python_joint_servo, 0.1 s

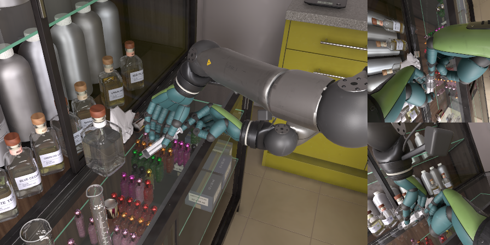R joints 43 -2 -69 59 -53 -57 161, 707 101 100, 80 52 -30, 60 -73 33, 0, tips 21 44 80, 17 51 125, 6 43 75, -10 40 66, -23 38 60. L joints 79 13 -90 50 59 -63 -16, 738 151 95, 11 61 -78, -64 64 41, 14, tips 14 -32 124, 20 -62 126, 3 -61 125, -12 -56 122, -28 -57 109. Camera 443 760 645, 30 -75 -59, -93 -38 0
right.servo_j([0.758, -0.041, -1.200, 1.029, -0.920, -0.997, 2.818])
right.gripper.move(0.000)
right.move_thumb(0.021, 0.044, 0.080)
right.move_index(0.017, 0.051, 0.125)
right.move_middle(0.006, 0.043, 0.075)
right.move_ring(-0.010, 0.040, 0.066)
right.move_little(-0.023, 0.038, 0.060)
left.servo_j([1.373, 0.232, -1.572, 0.868, 1.025, -1.100, -0.285])
left.gripper.move(0.014)
left.move_thumb(0.014, -0.032, 0.124)
left.move_index(0.020, -0.062, 0.126)
left.move_middle(0.003, -0.061, 0.125)
left.move_ring(-0.012, -0.056, 0.122)
left.move_little(-0.028, -0.057, 0.109)

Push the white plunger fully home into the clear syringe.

right.servo_j([0.744, -0.038, -1.178, 1.043, -0.932, -0.985, 2.802])
right.move_thumb(0.022, 0.044, 0.080)
right.move_index(0.016, 0.048, 0.125)
right.move_little(-0.022, 0.038, 0.061)
left.servo_j([1.373, 0.232, -1.573, 0.870, 1.025, -1.100, -0.284])
left.gripper.move(0.000)
left.move_thumb(0.015, -0.051, 0.118)
left.move_index(0.020, -0.051, 0.122)
left.move_middle(0.004, -0.053, 0.122)
left.move_ring(-0.012, -0.057, 0.122)
